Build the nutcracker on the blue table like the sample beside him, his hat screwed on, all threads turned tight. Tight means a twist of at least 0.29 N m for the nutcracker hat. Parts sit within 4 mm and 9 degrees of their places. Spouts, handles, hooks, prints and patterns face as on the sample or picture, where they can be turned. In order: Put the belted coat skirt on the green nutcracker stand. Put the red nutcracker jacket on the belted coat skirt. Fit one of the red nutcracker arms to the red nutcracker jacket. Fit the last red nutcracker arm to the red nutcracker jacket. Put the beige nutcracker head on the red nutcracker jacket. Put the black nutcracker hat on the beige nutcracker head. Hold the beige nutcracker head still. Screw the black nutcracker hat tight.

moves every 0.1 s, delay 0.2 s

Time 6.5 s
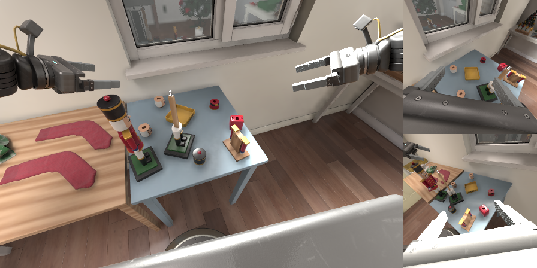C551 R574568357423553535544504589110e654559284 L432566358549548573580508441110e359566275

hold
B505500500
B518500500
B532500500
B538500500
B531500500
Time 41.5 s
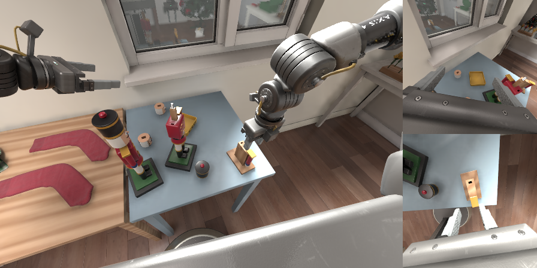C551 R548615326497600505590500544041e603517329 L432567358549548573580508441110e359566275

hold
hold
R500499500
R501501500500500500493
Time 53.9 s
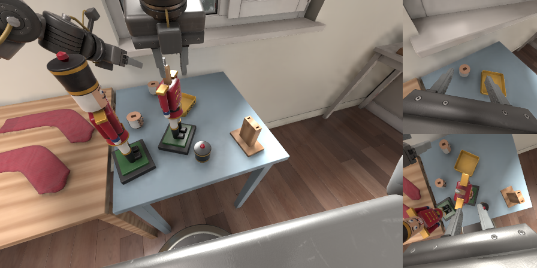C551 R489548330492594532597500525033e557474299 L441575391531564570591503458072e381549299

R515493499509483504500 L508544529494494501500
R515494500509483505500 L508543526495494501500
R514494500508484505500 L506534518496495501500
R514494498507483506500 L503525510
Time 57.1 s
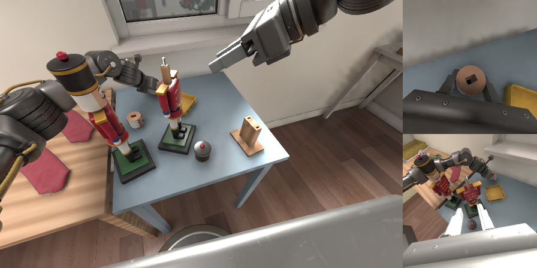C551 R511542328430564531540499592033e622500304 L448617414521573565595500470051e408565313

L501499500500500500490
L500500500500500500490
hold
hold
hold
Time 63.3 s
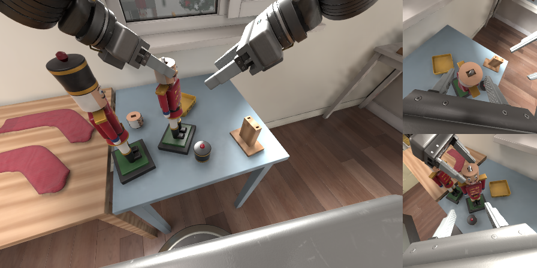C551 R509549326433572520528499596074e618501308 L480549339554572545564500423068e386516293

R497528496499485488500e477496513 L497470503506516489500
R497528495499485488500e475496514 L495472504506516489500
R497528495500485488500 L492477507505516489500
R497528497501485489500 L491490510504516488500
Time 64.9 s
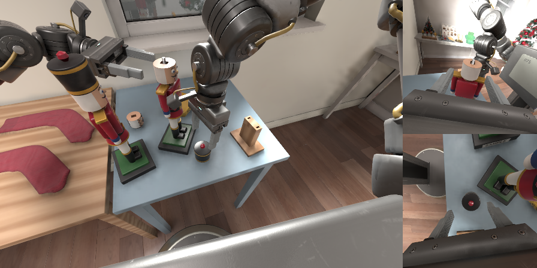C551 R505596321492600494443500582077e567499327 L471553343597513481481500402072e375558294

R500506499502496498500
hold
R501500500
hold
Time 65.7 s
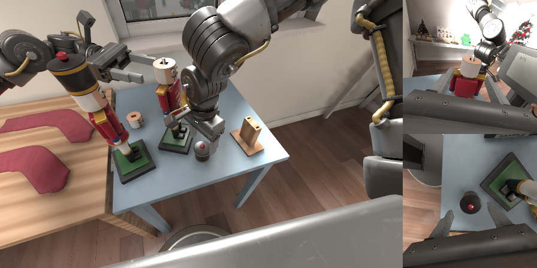C551 R504603321500600500433500574077e558500327 L471554343597510478478500403072e376559295

R499528501
R499526500
R500520500
R500511500
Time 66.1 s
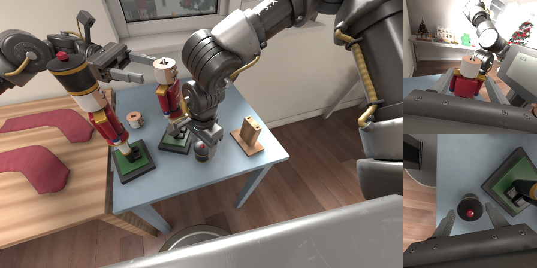C551 R504614321500600500433500574070e554509332 L471554343597510478478500402072e376559295

hold
hold
R500500500500500500460 L500500500
R500500500500500500460
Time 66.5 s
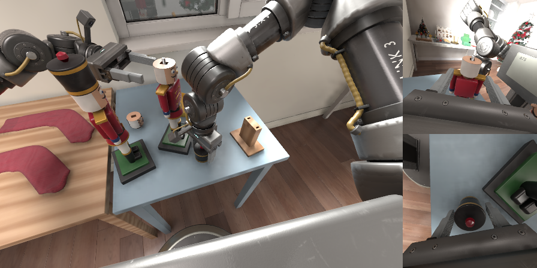C551 R504618322500600500433500574070e553512333 L471554343597510478478500402072e376559295

R500500500500500500460
R500500500500500500460
R500500500500500500490
R500500500500500500490
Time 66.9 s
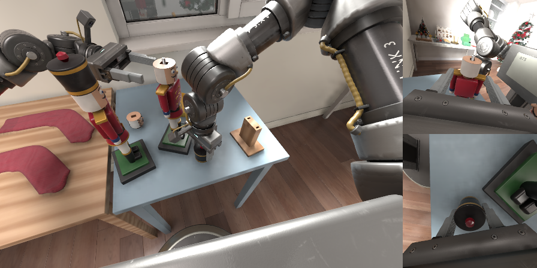C551 R504618322500600500433500574056e553512334 L471554343597510478478500402072e376559295

R500500500500500500490
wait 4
R500491500
R500481500500498500500
R500467500500494500500e508473485
R499456500500491499500 L501500499500500500496
R498450501500489499500 L506500498
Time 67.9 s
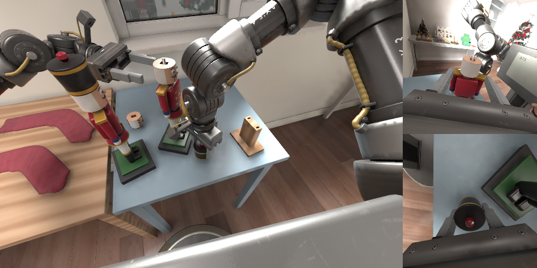C551 R504612322500600500431500573056e554509332 L471554343597510478478500402072e376559295

R498448502500488500500 L512501497
R498447503500487500500 L517502497500499501500
R497447503500487500500 L519501496
R495448503500487500500e507472473 L519501495500499500500
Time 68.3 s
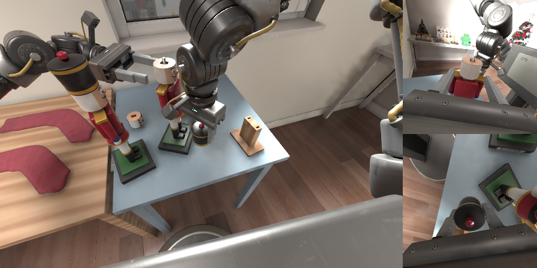C551 R503588322500600500419500558056e561492321 L476555342597510478478500402068e377561296

R495447504500487500500e503473471 L519502495
R494447505500487500500e499475471 L518502496
R493449506500488500500e495477472 L515501497500499500479
R491449507500488500500e488479470 L509501498
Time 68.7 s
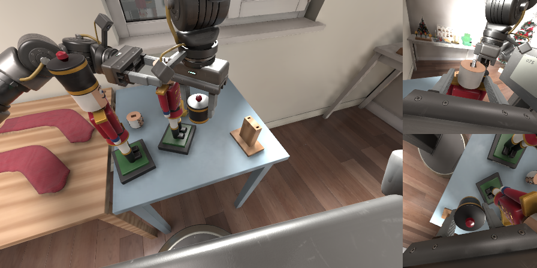C551 R502568324500600500410500544056e563483312 L483555341597510479479500402068e379563297

R488450509500488500500
R482453514500487500500
R477460519500487499500
R471474524500488499500
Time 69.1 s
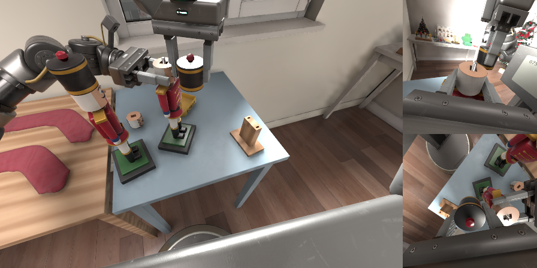C551 R497547327500600500404500527056e559474300 L486556340597511480480500402051e381564299

R467488527501488500500 L499500500500500500495
R472500524501491500500
R481504517501494500500e477508501
R491504509e491503501
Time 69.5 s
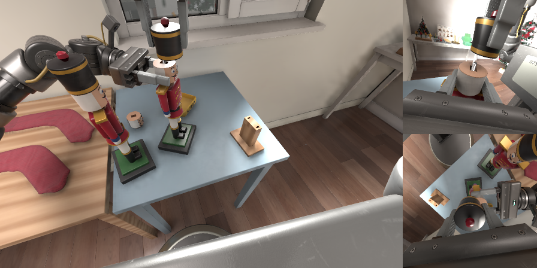C551 R485537337500600500400500509056e540473291 L486556340597511480480500402051e381564299

R497501503500499501500e499501500
R500500500e501500500
hold
hold
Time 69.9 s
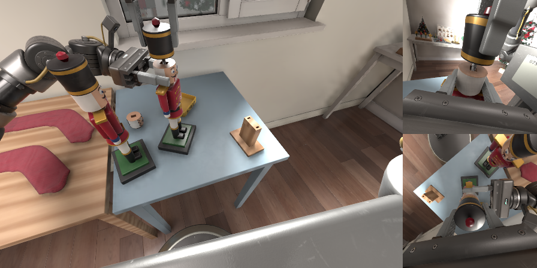C551 R481538341500600500400500506056e533476291 L486556340597511480480500402051e381564298

hold
R500503500
R500506501
R500507501
R500507500
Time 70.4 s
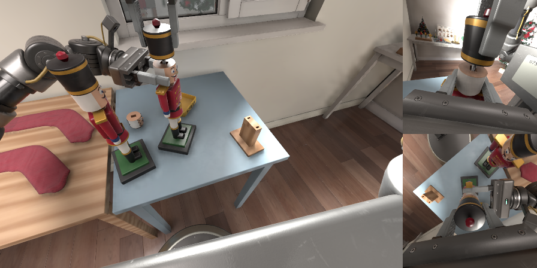C551 R481539341500600500400500506056e534476291 L486556340597511480480500402051e381564299

R500506499
R500506500
R500504501
hold
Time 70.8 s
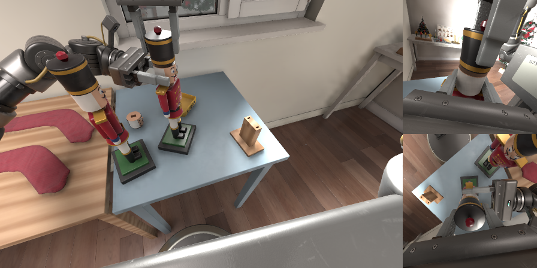C551 R481542341500600500400500506056e535476293 L486556340597511480480500402051e381564298

hold
R500500500
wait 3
R500501500500523500505
R500501500500546500500
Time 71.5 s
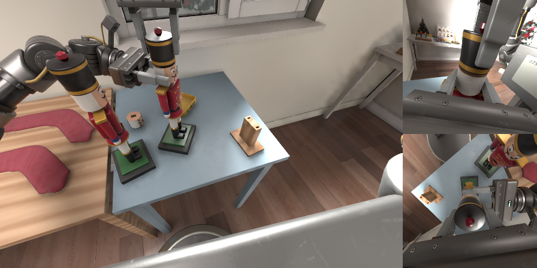C551 R481542341500600500400500506056e535476294 L486556340597511480480500402051e381564298

R500502500500556500500
R500502500500557500500
R500502500500558500500
R500502500500558500500e497503505
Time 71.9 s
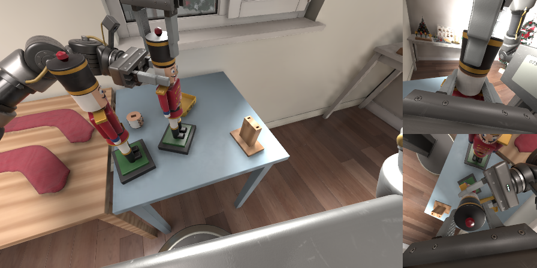C551 R481542341500600500416500555056e534478296 L486556340597511480480500402051e381564299

R500502500500557500500e499501501
R500502500500557500500e499500501
R500502500500557500500e500500500
R500502500500558500500e501499500
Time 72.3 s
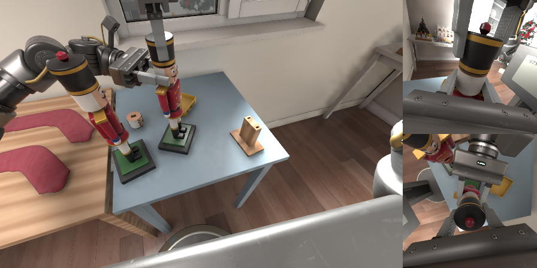C551 R481542341500600500485500599056e533480298 L486556340597511480480500402051e381564299

R500502500500558500500e500500500
R500502500500558500500e500500502
R500502500500558500500e500501502
R500502500500557500500e500501502
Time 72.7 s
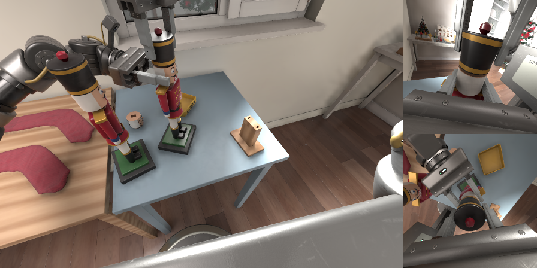C551 R481542341500600500571500571056e533480298 L486556340597511480480500402051e381564299

R500502500500557500500e500500501
R500502500500558500500e501500501
R500502500500557500500e501500501
R500502500500558500500e500500502
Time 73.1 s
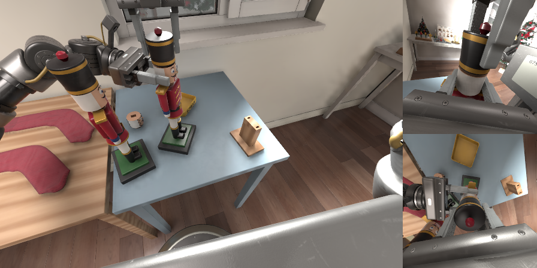C551 R481543341500600500600500495056e533480298 L486556340597511480480500402051e381564299

R500502500500557500500e501500501
R500502500500557500500e500500501
R500502500500557500500e500500501
R499502500500558500500e500500502
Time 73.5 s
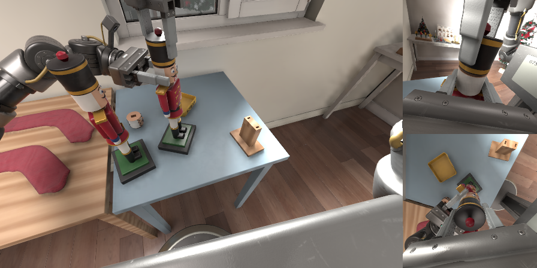C551 R482543341500600500571500429056e533480298 L486556340597511480480500402051e381564299

R499502500500558500500e500500502
R499502500500557500500e500501502
R500502500500558500500e500500500
R500502500500558500500e500499501
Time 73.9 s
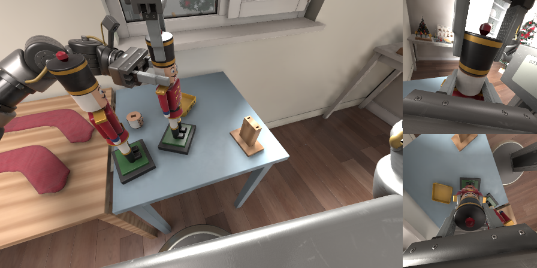C551 R481543341500600500496500400056e533480298 L486556340597511480480500402051e381564299

R500502500500558500500e499500503
R500502500500549500510e499501502
R500502500500511500506
R499502500500469499500
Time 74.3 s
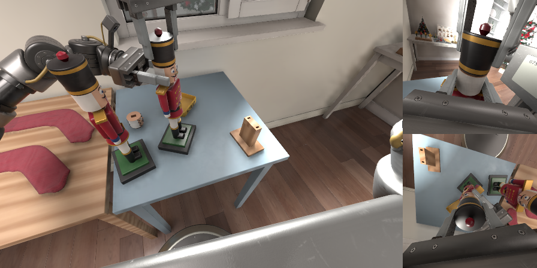C551 R482543341500600500423500436056e533480299 L486556340597511480480500402051e381564299

R500500500500447500500
R500500500500443500500 L499499500
R500499500500443500500
R500500500500443500500
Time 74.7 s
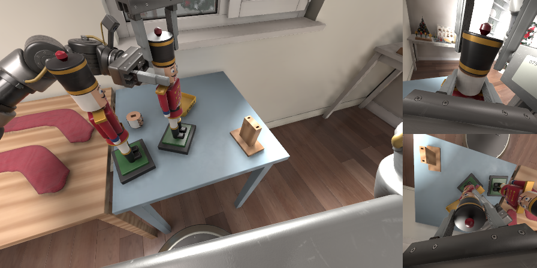C551 R482543341500600500448500415062e534478296 L486556340597511480480500402051e381564299

R500500500500443500500
R500500500500442500500e502496495
R499500500500443500500e501498499
R499500500500444500500e501499501
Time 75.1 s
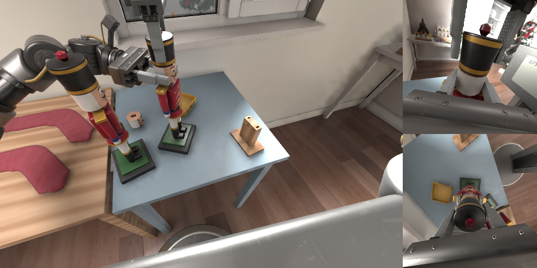C551 R482543341500600500518500402062e535476293 L486555340597511480480500402051e381564299

R500500500500443500500
R500500500500442500500e501500499
R500499500500443500500
R500500500499443500500e500501501
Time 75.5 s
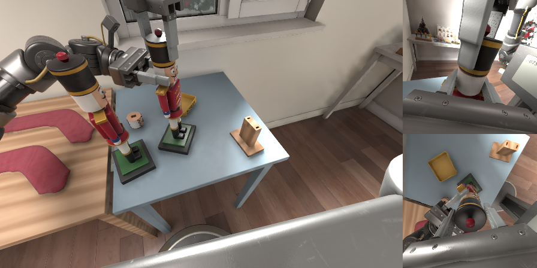C551 R481544341500600500586500448062e535475292 L486556340597511480480500402051e381564298

R500500500500443500500e500501503
R499500500500443500500e500501503
R500499500500443500500e500500500
R500500500500443500500
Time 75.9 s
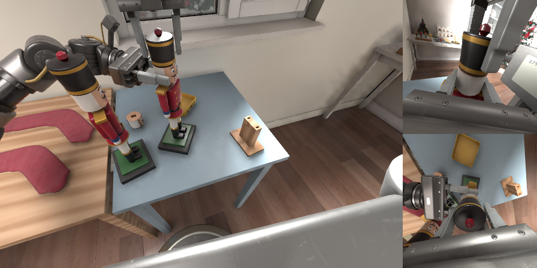C551 R481543341500600500596500529062e535475292 L486556340597511480480500402051e381564299

R500500500500443500500e500500499
R500500500500442500500e499501501
R499500500500443500500e500501502
R500500500500443500500e500500500
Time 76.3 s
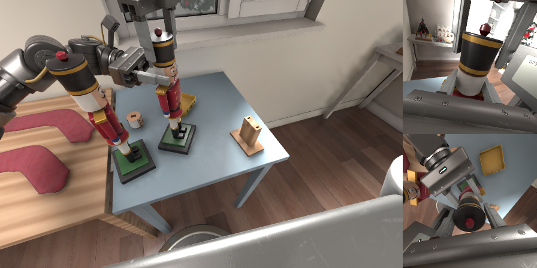C551 R482543341500600500543500590062e535475292 L486556340597511480480500402051e381564299

R500500500500443500500e499499500
R500500500500446500500e499500500
R500500500500466500500
R500500500500487500500
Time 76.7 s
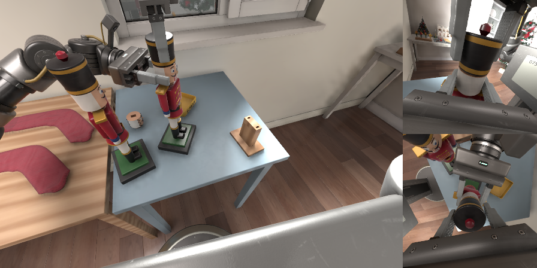C551 R481543341500600500453500588062e535475292 L486556340597511480480500402051e381564299

hold
hold
hold
hold
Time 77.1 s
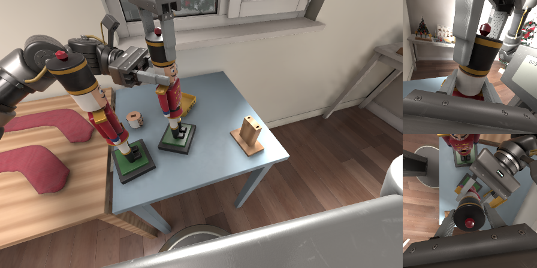C551 R481543341500600500435500576062e536475292 L486555340597511480480500402051e381564299

R499500500
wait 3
R499500500500523500490
R499500500500546500500
R500500500500555500500
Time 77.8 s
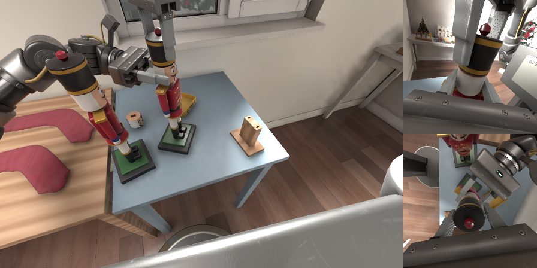C551 R481543341500600500438500578062e535475292 L486555340597511480480500402051e381564299

R500500501500555500500
R500500500500556500500
R500500500500556500494
R500500500500556500500
